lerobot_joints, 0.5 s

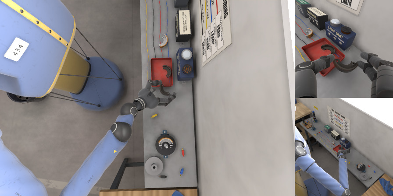R joints 45 47 -78 126 -23 -37 148, 621 47 106, 46 66 -60, 87 -48 13, 72, tips 0 -39 177, 15 59 178, -15 53 179. Torso joints 797. Base. Camera 577 -102 1009, -3 8 -100, 94 33 0
{"j1.pos": 44.8, "j2.pos": 46.6, "j3.pos": -77.5, "j4.pos": 126.3, "j5.pos": -22.9, "j6.pos": -36.5, "j7.pos": 147.9, "grip.pos": 48, "thumb_x.pos": 0.0, "thumb_y.pos": -39.3, "thumb_z.pos": 176.6, "index_x.pos": 15.2, "index_y.pos": 58.6, "index_z.pos": 178.0, "middle_x.pos": -15.2, "middle_y.pos": 52.6, "middle_z.pos": 178.9, "t1.pos": 796.8, "forward.pos": 0.0, "left.pos": 0.0, "turn_left.pos": 0.0}

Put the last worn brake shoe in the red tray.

{"j1.pos": 36.9, "j2.pos": 32.6, "j3.pos": -83.5, "j4.pos": 126.6, "j5.pos": 5.0, "j6.pos": -64.0, "j7.pos": 132.2, "grip.pos": 38, "thumb_x.pos": 0.0, "thumb_y.pos": -25.5, "thumb_z.pos": 173.6, "index_x.pos": 15.2, "index_y.pos": 58.0, "index_z.pos": 178.0, "middle_x.pos": -15.2, "middle_y.pos": 34.8, "middle_z.pos": 177.1, "t1.pos": 796.8, "forward.pos": 0.0, "left.pos": -0.1, "turn_left.pos": 0.0}
